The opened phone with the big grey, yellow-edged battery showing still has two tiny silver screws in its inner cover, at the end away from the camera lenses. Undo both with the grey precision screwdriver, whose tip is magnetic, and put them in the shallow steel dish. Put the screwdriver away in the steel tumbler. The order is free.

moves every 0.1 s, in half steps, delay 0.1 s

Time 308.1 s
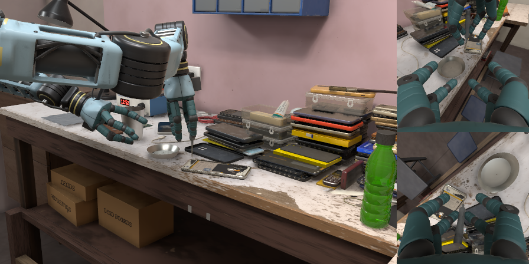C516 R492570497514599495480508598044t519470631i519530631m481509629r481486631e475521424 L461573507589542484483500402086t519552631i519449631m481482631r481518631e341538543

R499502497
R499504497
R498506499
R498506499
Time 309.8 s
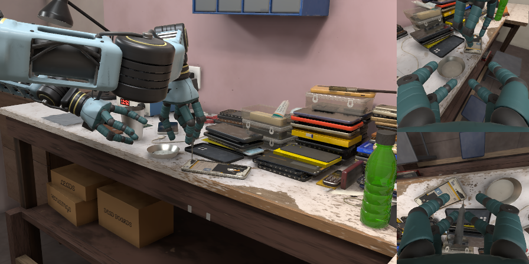C516 R494571495515599504430508571044t519470631i519530631m481509628r481486631e478522417 L461573507589542484482500402086t519552631i519449631m481482631r481518631e341538543

R510504489498410499500
R512504490498412499500
R513504492498414499500
R510504495499428502500
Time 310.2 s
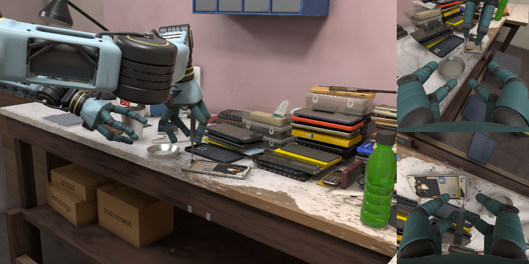C516 R495571493512599510405509531044t519470631i519530631m481509628r481486631e479521412 L461573507589542484482500402086t519552631i519449631m481482631r481518631e341538543

R508504496499446502500
hold
R501504498500484500500
hold
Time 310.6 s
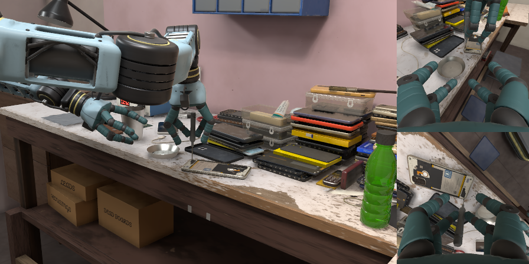C516 R497571493508599513400508503044t519470631i519530631m481509628r481486631e480521410 L461573507589542484483500402086t519552631i519449631m481482631r481518631e341538543

hold
hold
hold
R501506498498484499500
R504506499498466499500
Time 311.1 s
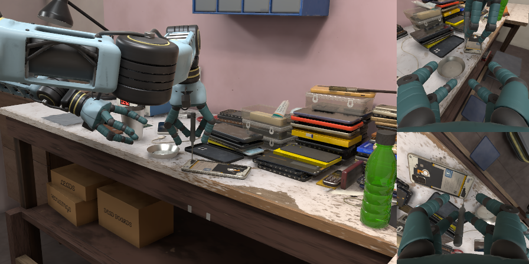C516 R497571493509599513400508502044t519470631i519530631m481509628r481486631e480521410 L461573507589542484483500402086t519552631i519449631m481482631r481518631e341538543

R509506499498440499500
R513506500498418499500
R516506502498404499500
R516504504498398499500
